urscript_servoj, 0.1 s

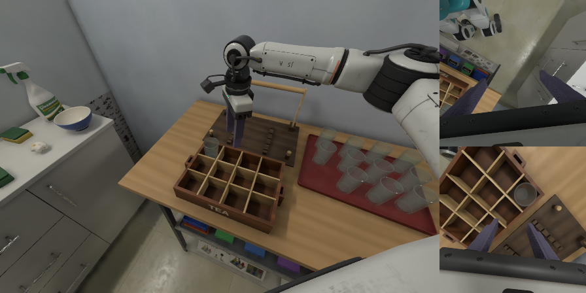R joints 94 33 -94 78 -87 89 -42, 548 -196 128, 1 0 -100, 100 -5 1, 69. L joints -5 124 28 114 -50 92 -144, 337 330 322, 0 0 -100, 0 100 0, 128. Torso joints 371. Base. Head -17 46. Camera 147 -24 522, 67 -21 -72, -30 -96 0
servoj([1.6337, 0.5789, -1.6349, 1.3670, -1.5191, 1.5461, -0.7313]) # right
rq_move(117) # right
servoj([-0.0934, 2.1690, 0.4847, 1.9970, -0.8810, 1.6112, -2.5201]) # left
rq_move(0) # left
set_torso([0.371])
set_base([0.000, 0.000, 0.0000])
set_head([-0.2997, 0.7980])

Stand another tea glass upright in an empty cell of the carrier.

servoj([1.6371, 0.7275, -1.6329, 1.4619, -1.5181, 1.5563, -0.6800]) # right
set_base([0.000, 0.000, -0.0002])
set_head([-0.2974, 0.7979])
